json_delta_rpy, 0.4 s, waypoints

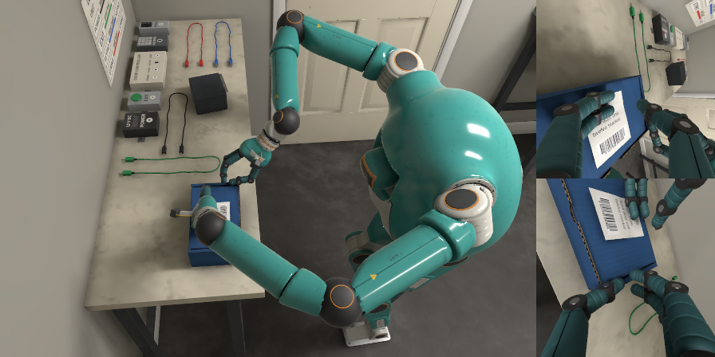R 543 -62 100, 67 20 -71, 74 -27 62, 7, tips 0 -10 143, 12 14 147, -12 14 146. L 621 27 113, 17 -74 -65, -25 -67 70, 30, tips 0 24 146, 12 -23 147, -12 -23 147. Base. Camera 520 691 1047, -7 -62 -78, -100 10 1

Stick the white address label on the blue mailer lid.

{"right": {"position": {"x": 2.4, "y": -1.0, "z": -4.6}, "rotation": {"roll": -0.3, "pitch": 0.3, "yaw": -0.2}, "grip": 0.17, "thumb": {"thumb_x": 0.0, "thumb_y": -14.8, "thumb_z": 5.5}, "index": {"index_x": 0.0, "index_y": 0.5, "index_z": -0.1}, "middle": {"middle_x": 0.0, "middle_y": -0.7, "middle_z": -0.1}}, "left": {"position": {"x": -4.0, "y": 1.5, "z": -7.9}, "rotation": {"roll": 0.0, "pitch": 0.4, "yaw": 0.0}, "grip": 0.31, "thumb": {"thumb_x": 0.0, "thumb_y": 0.7, "thumb_z": 0.1}, "index": {"index_x": 0.0, "index_y": 0.3, "index_z": 0.1}, "middle": {"middle_x": 0.0, "middle_y": -20.0, "middle_z": 3.0}}, "base": {"forward": 0.2, "left": -0.2, "turn_left": 0.0}}
